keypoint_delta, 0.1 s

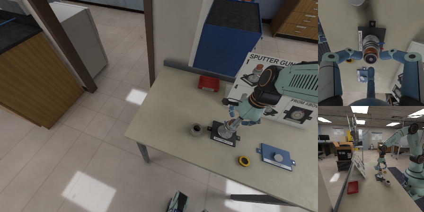R 335 508 259, 0 100 0, 74 0 68, 43, tips 0 -29 133, 26 15 133, -25 15 132. Base. Camera 638, 0 83 56, 100 0 0

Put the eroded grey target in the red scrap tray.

R500504499496500500504500505t500500500i500500500m500501500 B500500500
